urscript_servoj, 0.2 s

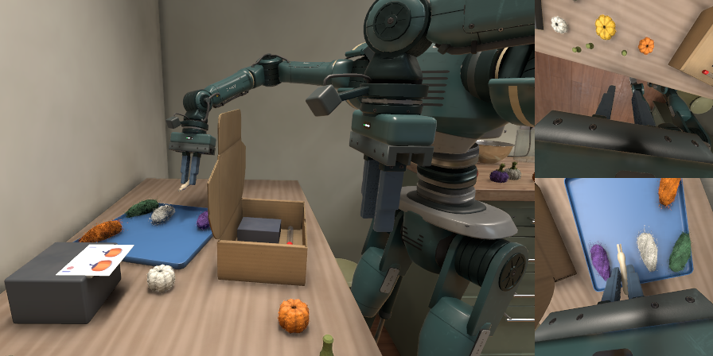R joints 99 55 -117 88 -75 54 -30, 536 -291 111, 19 26 -95, 83 -56 1, 12. L joints 108 62 -107 121 -83 84 -138, 384 247 198, 0 -1 -100, -28 -96 1, 30. Torso joints 470. Base. Camera 641 536 337, -36 -90 -26, -93 36 2
servoj([1.7249, 0.9578, -2.0417, 1.5317, -1.3055, 0.9347, -0.5184]) # right
rq_move(227) # right
servoj([1.8856, 1.0746, -1.8635, 2.1144, -1.4472, 1.4730, -2.4121]) # left
rq_move(185) # left
set_torso([0.470])
set_base([0.000, 0.000, 0.0000])

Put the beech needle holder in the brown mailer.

servoj([1.8102, 1.0840, -2.1199, 1.7149, -1.3729, 0.9766, -0.5014]) # right
rq_move(233) # right
servoj([1.8866, 1.0745, -1.8630, 2.1152, -1.4470, 1.4741, -2.4112]) # left
set_base([0.000, 0.000, -0.0001])
